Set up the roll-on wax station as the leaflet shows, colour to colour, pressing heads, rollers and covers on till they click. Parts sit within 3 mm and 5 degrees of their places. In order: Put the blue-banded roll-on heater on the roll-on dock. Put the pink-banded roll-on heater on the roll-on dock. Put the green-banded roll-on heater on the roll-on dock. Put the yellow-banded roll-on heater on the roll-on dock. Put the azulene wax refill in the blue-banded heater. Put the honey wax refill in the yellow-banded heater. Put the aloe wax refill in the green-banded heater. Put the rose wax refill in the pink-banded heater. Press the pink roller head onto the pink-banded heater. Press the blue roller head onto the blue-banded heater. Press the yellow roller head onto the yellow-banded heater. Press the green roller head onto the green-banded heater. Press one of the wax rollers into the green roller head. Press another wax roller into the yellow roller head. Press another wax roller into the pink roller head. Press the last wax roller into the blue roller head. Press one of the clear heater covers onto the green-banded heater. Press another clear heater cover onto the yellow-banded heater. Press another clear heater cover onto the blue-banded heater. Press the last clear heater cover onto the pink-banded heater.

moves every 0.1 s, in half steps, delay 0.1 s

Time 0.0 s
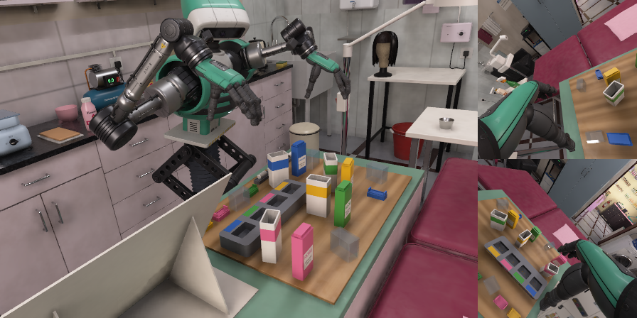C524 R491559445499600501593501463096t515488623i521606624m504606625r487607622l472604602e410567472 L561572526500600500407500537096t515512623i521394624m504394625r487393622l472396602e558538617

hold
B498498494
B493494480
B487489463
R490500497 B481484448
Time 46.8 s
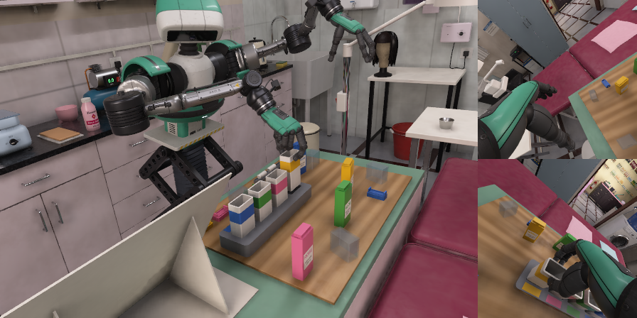C524 R527599477500600500580500440029t516526624i524570625m506570625r489543556l478542551e426555460 L580546532500600500420500560096t515512623i521394624m504394625r487393622l472396602e554536623

R500508500
R500506500
R497510501
R497510501
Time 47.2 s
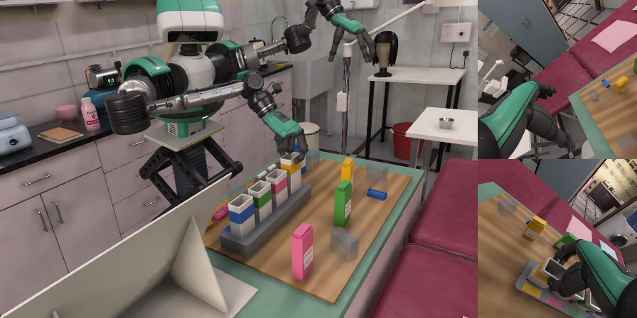C524 R527601477500600500580500440029t516526624i524570625m506570625r489543556l478542551e426555460 L580546532500600499420500560096t515512623i521394624m504394625r487393622l472396602e554537623

R500508500
hold
hold
hold
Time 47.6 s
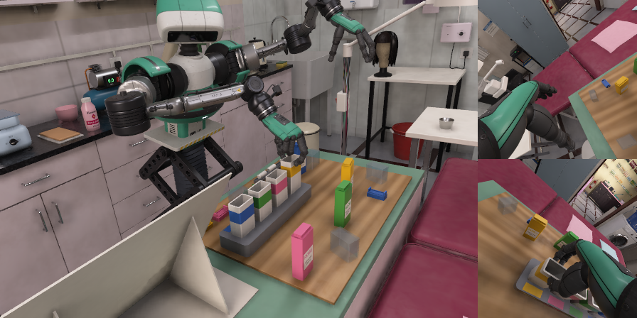C524 R527602477500600500580500440029t516526624i524570625m506570625r489543556l478542551e426555460 L580546532500600500420500560096t515512623i521394624m504394625r487393622l472396602e554537623

R498508499
R498516499
R499518502
R499514502
hold
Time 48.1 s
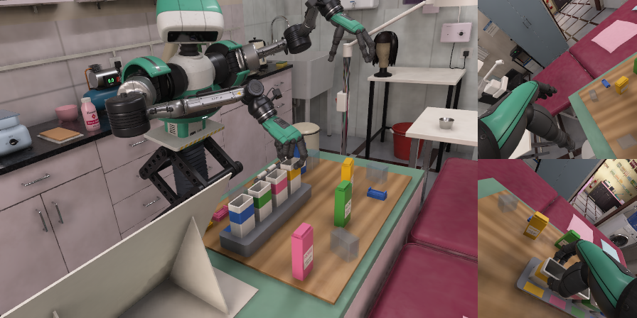C524 R527605477500600500580500440029t516526624i524570625m506570625r489543556l478542551e426557460 L580546532500600500420500560096t515512623i521394624m504394625r487393622l472396602e554537623

R500502500
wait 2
R500500500t501515496i499492498m500493498
R500498500t500505499i500497499m500498499
Rt500499500i500501500m500501500
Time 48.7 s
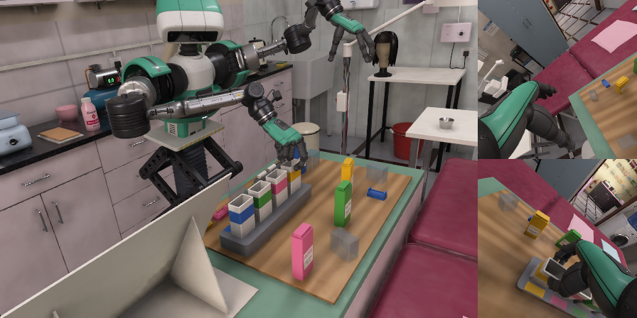C524 R527606477500600500580500440029t516526624i524570625m506570625r489543556l478542551e426557460 L580546532500600500420500560096t515512623i521394624m504394625r487393622l472396602e554537623

Rt500499500i500501500m500501500
Rt500498500i500502500m500502500
Rt500498500i500502500m500502500
Rt500494500i500506500m500506500r500499501l500499501
Rt500493500r500499502l501497503
Rr500498506l501497504
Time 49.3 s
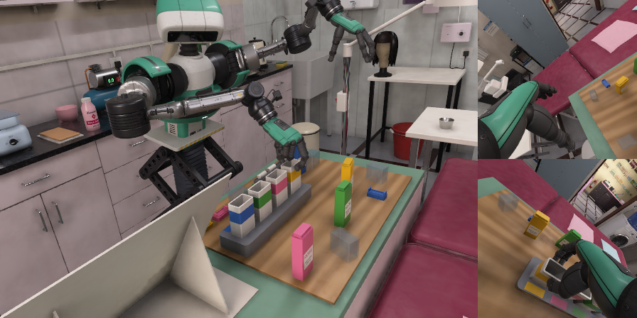C524 R527606477500600500580500440037t516522624i524574625m506574625r489543556l478542551e426557460 L580546532500600500420500560096t515512623i521394624m504394625r487393622l472396602e554537623

Rt499497500r500499504l500499504
R499496502i499500500r500499507l501500503
R501482511r500499505
R505466523500502500500t500501500i500499500m500499500r500499505l501500502
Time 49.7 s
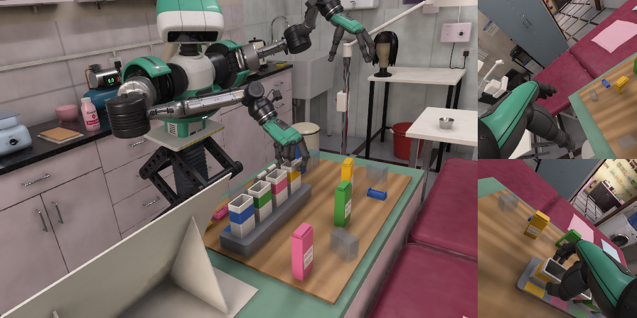C524 R527605477500600500580500440046t515516624i524577625m506577625r490541563l478540556e427557460 L580546532500600500420500560096t515512623i521394624m504394625r487393622l472396602e554537623

R514468550500504500500i500499500r500500502
R520478577500506500500r500500501l500500502e557486512
R523488593500508500500l500500502e572486518
R525490594500508500500
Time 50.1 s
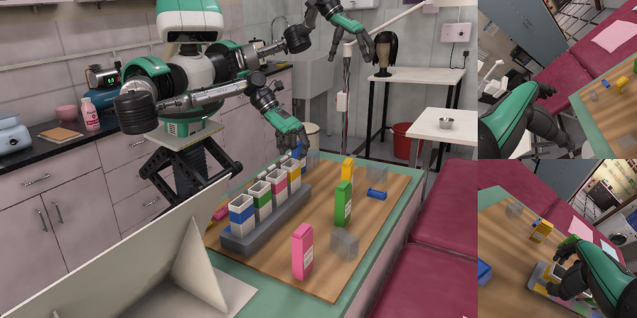C524 R530600489500600500578500437044t515517624i524577625m506577625r490540566l478539558e437554462 L580546532500600500420500560096t515512623i521394624m504394625r487393622l472396602e554536623

R525492594500508500500
R525492594500508500500
R523492587500508500500
R518496575500506500500e562492536
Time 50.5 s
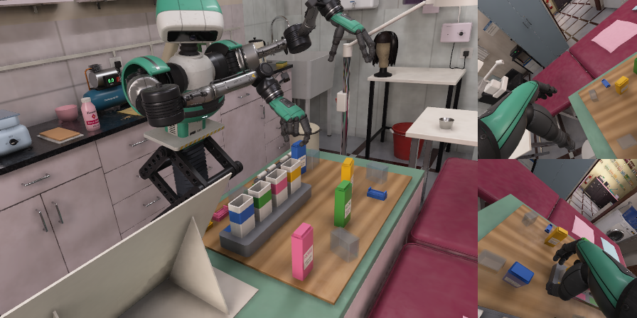C524 R534598506500600500574500433044t515517624i524577625m506577625r490540566l478539559e449553467 L580546532500600500420500560096t515512623i521394624m504394625r487393622l472396602e554536623

R513508552500504500500e544494528
R507516532
R502514513
hold
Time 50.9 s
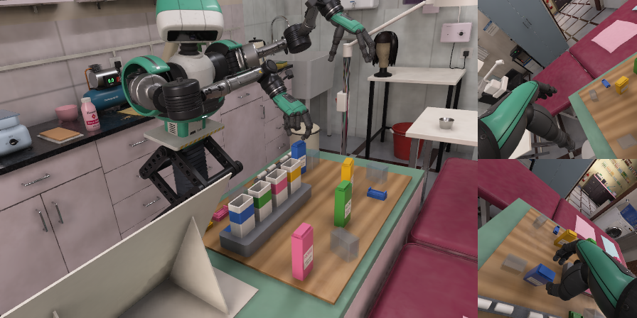C524 R537600518500600499572499431044t515517624i524577625m506576625r490540566l478539559e460553474 L580546532500600500420500560096t515512623i521394624m504394625r487393622l472396602e554536623

R500500500
hold
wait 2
R503506499502502501500
R505514497
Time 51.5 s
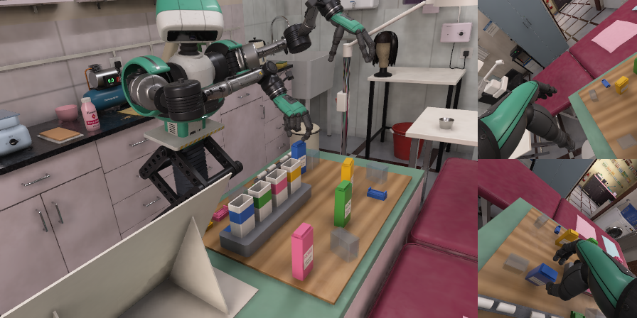C524 R538600519500600500572500431044t515517624i524577625m506576625r490540566l478539559e460553474 L580546532500600499420500560096t515512623i521394624m504394625r487393622l472396602e554536623

R504522499
R502528501
R500530500
R498528499t500502500i500497500m500498500
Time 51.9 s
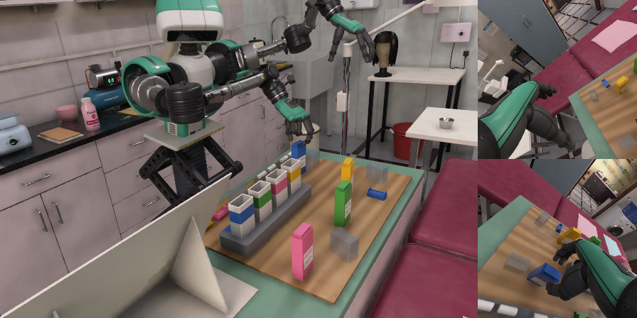C524 R538605518500600501572500430044t515517624i524577625m506576625r490540566l478539559e460556474 L580546532500600500420500560096t515512623i521394624m504394625r487393622l472396602e554536623

R498518499t500505500i500495500m500495500
R500508500i500495500
Rt500504500m500496500
Rm500499500
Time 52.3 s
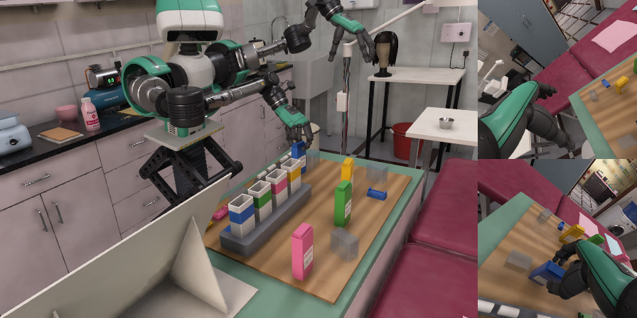C524 R538609518500600500572500430037t515521624i524572625m506573625r490540566l478539559e460558474 L580546532500600500420500560096t515512623i521394624m504394625r487393622l472396602e554536623

Rt500508499i500496499m500497499r500500498l501500499
Rt500503500i500495500m500496500r501500500l501500501
Rt500507500i500490500m500491500r500500501
Rt500500501i500500501m500500501r500500501
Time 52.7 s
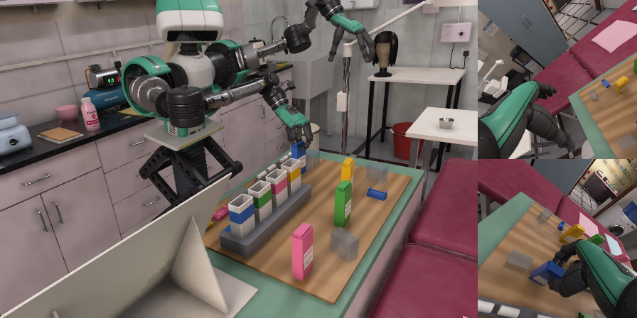C524 R538609518500600500572500430026t515526624i524567625m506568625r490540565l479539559e460558474 L580546532500600500420500560096t515512623i521394624m504394625r487393622l472396602e554536623

Rt501509498i499497499m500497499r500500498l500500499
Rt501518494i499495497m500495497r500500497l500500497
Rt502520494i499491497m500492497r500500497
Rt501519494i499489497m500490497r500500497l501500497
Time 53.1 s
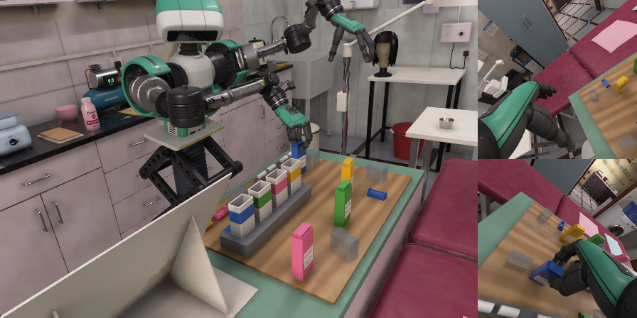C524 R538609518500600500572500430021t516530623i524567625m506566625r490540564l479540557e460558474 L580546532500600500420500560096t515512623i521394624m504394625r487393622l472396602e554536623

Rt501517495r500500497
Rr500500497l501501498
Rt501518494r500500497l500500498
R498496499
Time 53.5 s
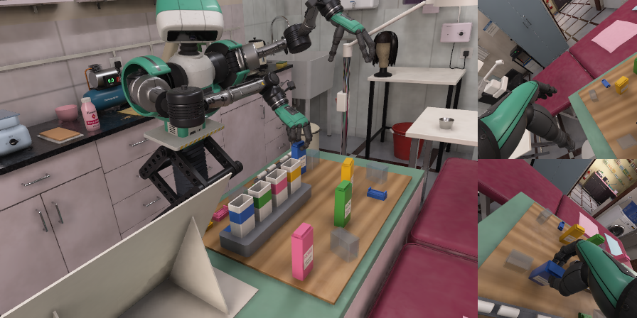C524 R538609518500600500572500430021t515530624i524565625m507565625r490540561l479540555e460558474 L580546532500600500420500560096t515512623i521394624m504394625r487393622l472396602e554536623

R495476496r500501497l500500498
R487454489
R465444470500498500500e462470475
R443446449t502519494m499491496r499501498l500501498
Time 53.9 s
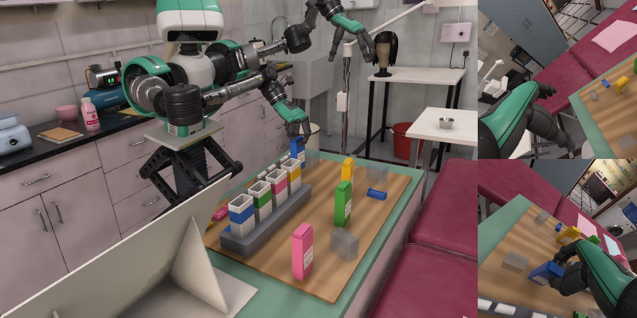C524 R535602515500600500572500430021t515530624i524565625m507566625r490541558l479540553e456554471 L580546532500600499420500560096t515512623i521394624m504394625r487393622l472396602e554536623

R430454436500496500500
R425462432
R425466432499496502500r500502499l500501499
R425466432e391488472
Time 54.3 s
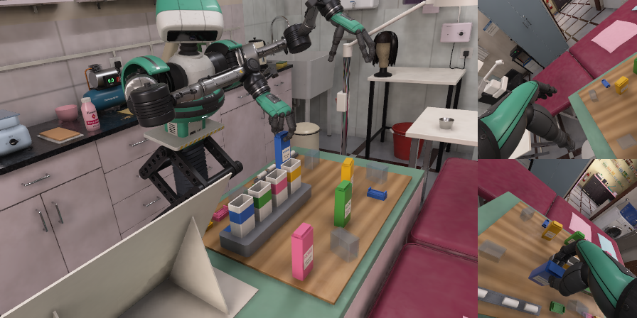C524 R520593502501600500574500432021t515530624i524565625m506565625r490542556l478541551e436552462 L580546532500600500420500560096t515512623i521394624m504394625r487393622l472396602e554536623

R427466431499496502500e388486482
R430464428500496500500
R437464421500496500500
R445464416
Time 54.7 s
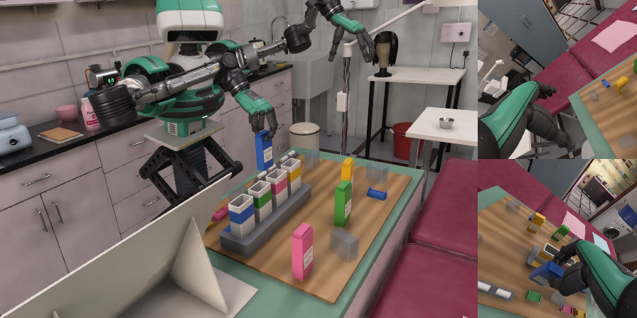C524 R506586486501600500576500434021t515530624i524565625m506565625r490543556l478542551e412550460 L580546532500600499420500560096t515512623i521394624m504394625r487393622l472396602e554536623

R457466411499496502500
R467466406
R474466402500496500500
R479468401
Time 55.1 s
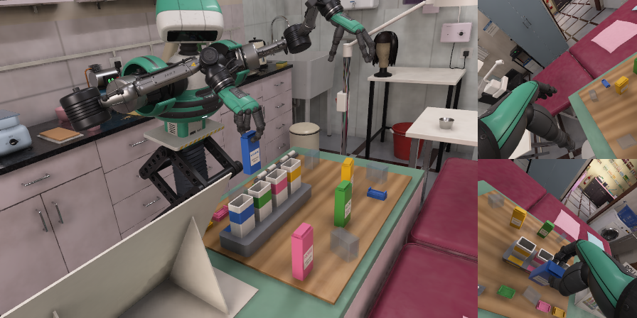C524 R499580469500600500577500436021t515530624i524565625m506565625r490543556l478542551e400551462 L580546532500600499420500560096t515512623i521394624m504394625r487393622l472396602e554536623

R481468400498498499500
R481468400498498499500
R483468400498496499500
R483472400
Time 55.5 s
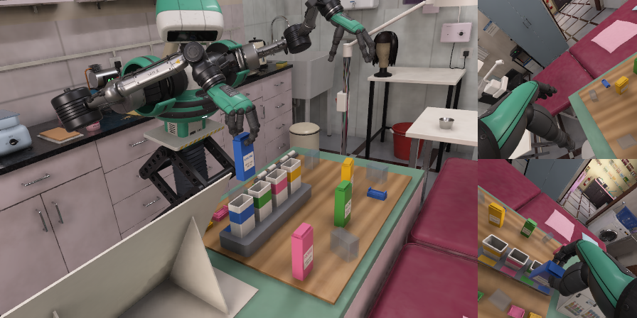C524 R495573448500600500578500438021t515530624i524565625m506565625r490543556l478542551e394551464 L580546532500600499420500560096t515512623i521394624m504394625r487393622l472396602e554536623

R484486409498498499500
R486504424500498500500
R491524455e491498501
R497534482
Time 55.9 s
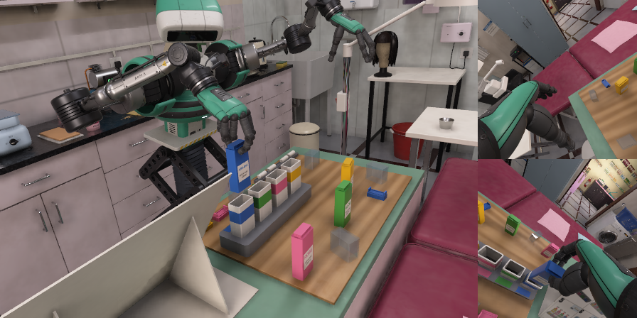C524 R492573430500600501580500440021t515530624i524565625m506565625r490543556l478542551e393551464 L580546532500600500420500560096t515512623i521394624m504394625r487393622l472396602e554536623

R501522498498500499500
R499508502
hold
hold
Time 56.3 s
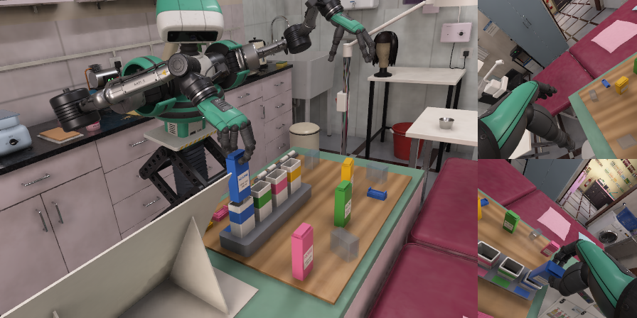C524 R492576430500600500580500440021t515530624i524565625m506565625r490543556l478542551e392551464 L580546532500600499420500560096t515512623i521394624m504394625r487393622l472396602e554536623

R497502501
R497506501500498500500
R497508501
R499508502
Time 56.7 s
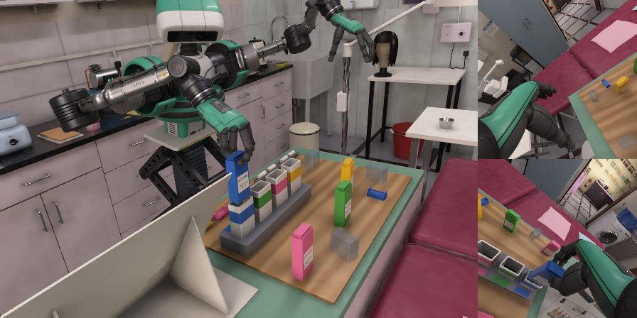C524 R492577430500600500580500440021t515530624i524565625m506565625r490543556l478542551e392552464 L580546532500600500420500560096t515512623i521394624m504394625r487393622l472396602e554536623

R499508502
R499510502
R500510500
R500510500
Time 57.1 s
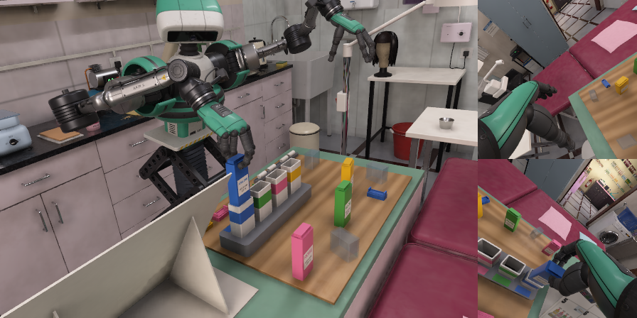C524 R491580430500600500580500441021t515530624i524565625m506565625r490543556l478542551e391552464 L580546532500600500420500560096t515512623i521394624m504394625r487393622l472396602e554536623

R500506500
hold
hold
hold
R499516502
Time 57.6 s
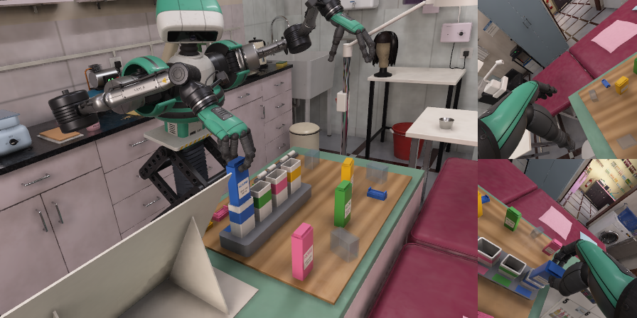C524 R492581430500600500580500441021t515530624i524565625m506565625r490543556l478542551e391552464 L580546532500600500420500560096t515512623i521394624m504394625r487393622l472396602e554536623

R499536502
R500554500
R500560500
R500556500501500498500
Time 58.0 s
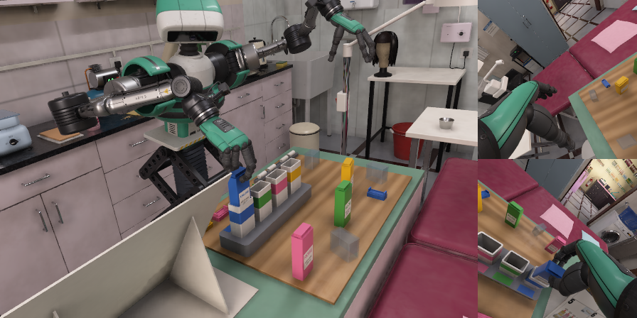C524 R492589430500600500580500440021t515530624i524565625m506565625r490543556l478542551e390554465 L580546532500600500420500560096t515512623i521394624m504394625r487393622l472396602e554536623

R499544502
R499530502
R499522502
R500516500
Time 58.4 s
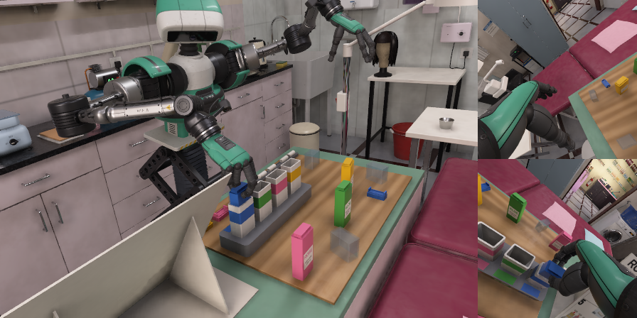C524 R492598430501600500580500441021t515530624i524565625m506565625r490543556l478542551e389555465 L580546532500600500420500560096t515512623i521394624m504394625r487393622l472396602e554536623

R500512500
R500506500
hold
hold
Rt501510498i499495499m500496499
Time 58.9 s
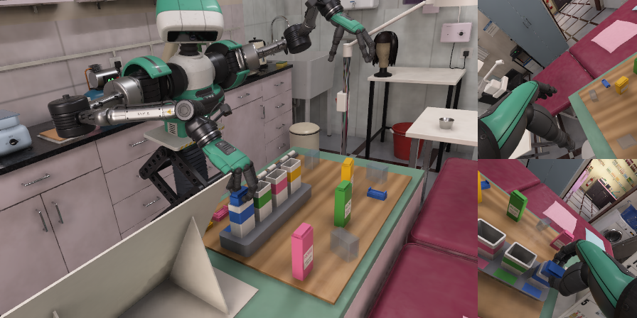C524 R492600430501600500580499440022t515529624i524566625m507566625r490543556l478542551e389556465 L580546532500600500420500560096t515512623i521394624m504394625r487393622l472396602e554536623

R500498500t501500500i500499500m500499500
Rt500499500i500501500m500501500
Rt500499500i500502500m500502500
Rt500499500i500502500m500502500
Rt500498500i500503500m500503500
Rt500493500i500506500m500506500r500498504l500499503
Ri500505500m500505500
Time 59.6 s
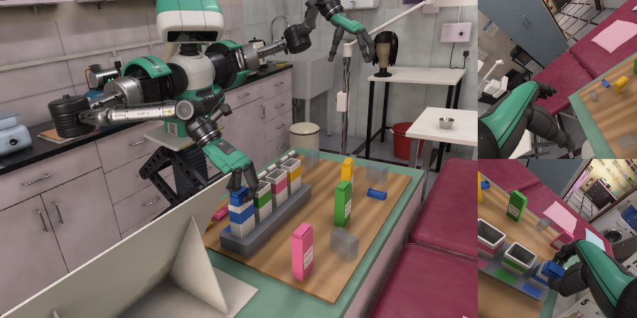C524 R492600430501600500580499440027t515526624i524569625m507569625r490543556l478542551e389556465 L580546532500600500420500560096t515512623i521394624m504394625r487393622l472396602e554536623

Rr500498507l501498506
R499496502r500500504l500499504
R505482512r500500503l500500503
R517468526500498500500t500497500i500502500m500502500r500500502l500500502
